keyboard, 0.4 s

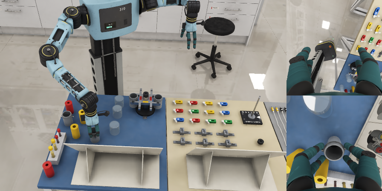R -238 1147 953, 0 100 0, 24 0 -97, 47, tips 19 -32 131, 19 31 131, -19 31 131, -19 -32 131. L 292 920 1481, 0 100 0, 21 0 -98, 112, tips 19 66 131, 19 -66 131, -19 -66 131, -19 66 131. Base. Camera 1226, 1 68 73, 100 -2 0

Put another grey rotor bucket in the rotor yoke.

R> x12 thumb 0 5 0 index 0 -7 -1 middle 0 -8 -1 ring 0 7 -1
